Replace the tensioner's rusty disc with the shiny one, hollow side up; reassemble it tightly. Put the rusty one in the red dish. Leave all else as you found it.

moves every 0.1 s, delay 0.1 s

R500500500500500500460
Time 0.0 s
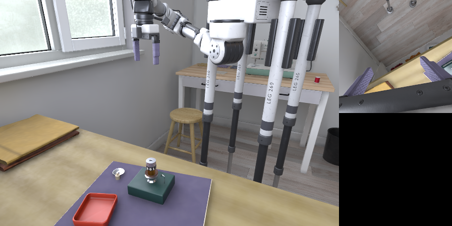C522 R478533456500600500565500424110e507498539

R500501497500501500500
R501502492500502500500
R502504482500503500500
R503506471500504500500
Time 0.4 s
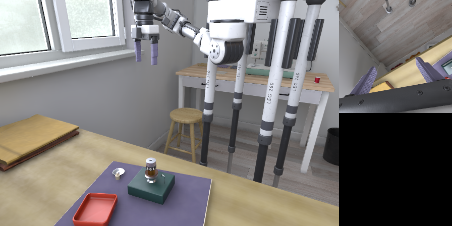C522 R478533454500600500564500423084e507497538

R504509459500506500500
R504512450500506500500e469481464
R505513445500506500500e467480457
R505513444500506500500e461494452
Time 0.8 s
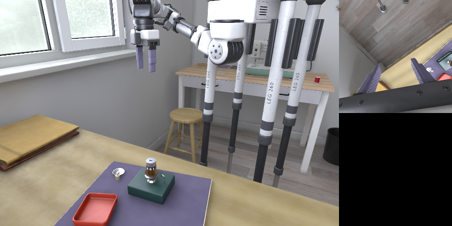C522 R480537436500600500558500418070e496492528

R505513444499506500500e460504449
R505514444499506500500e465503447
R505514444500506500500e471500446
R505514444500505500500e471511443
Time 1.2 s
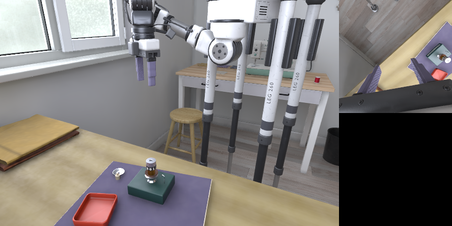C522 R482543414500600500550500414070e481490507

R505515444499505500500e475514443
R505516444499506500500
R505516445499506500500
R505516445500506500500
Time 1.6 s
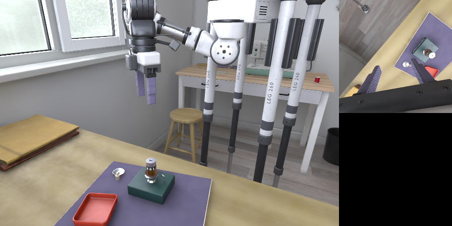C522 R484549391500600500543500410070e471493483

R505518445500506500500
R505519446499506500500e499506446
R504520451499506501500e502506453
R503519459499506501500
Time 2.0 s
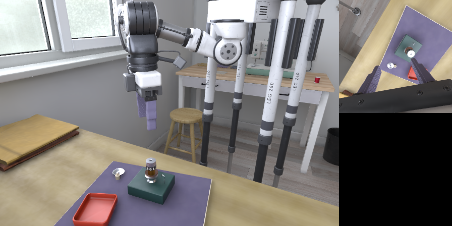C522 R486557368500600501536500407070e468496460

R502517471499505500500
R501514484499504500500
R500509493
hold
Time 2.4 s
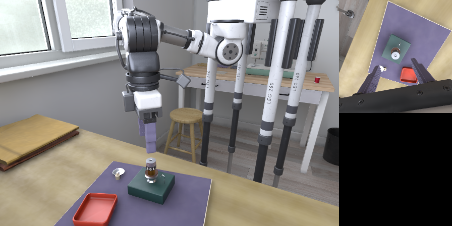C522 R487563358500600500529500404070e469499448

hold
R500500501500502500468
R500501501500510500500
R501503500500520500500e501496500
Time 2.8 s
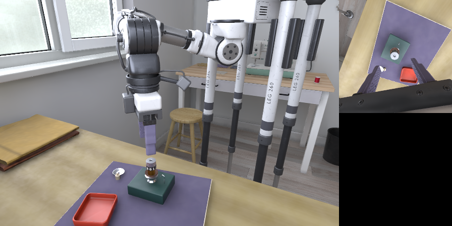C522 R487564358500600500527500404070e469500447

R501506500500533500500
R502509500501543500500e502493499
R502512501501548500500e502494498
R503515501500549500500e502495498
